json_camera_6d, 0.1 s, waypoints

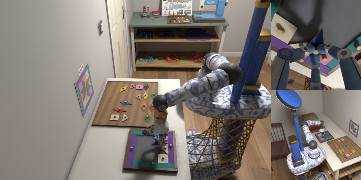R 124 260 1096, 4 81 59, -3 -59 81, 7, tips 0 -12 146, 10 6 146, -10 5 146. Base. Camera 1717, -5 -81 -59
{"arm": {"position": [0.124, 0.260, 1.096], "rotation": [-0.999, 0.053, 0.004, -0.028, -0.587, 0.809], "gripper": 0.007, "thumb": [0.000, -0.012, 0.146], "index": [0.010, 0.006, 0.146], "middle": [-0.010, 0.005, 0.146]}, "base": [0.000, 0.000, 0.000]}

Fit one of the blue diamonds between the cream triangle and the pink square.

{"arm": {"position": [0.125, 0.265, 1.101], "rotation": [-0.998, 0.055, 0.002, -0.031, -0.585, 0.810], "gripper": 0.000, "thumb": [0.000, -0.005, 0.143], "index": [0.001, 0.000, 0.140], "middle": [-0.001, 0.000, 0.140]}, "base": [0.000, 0.000, 0.000]}
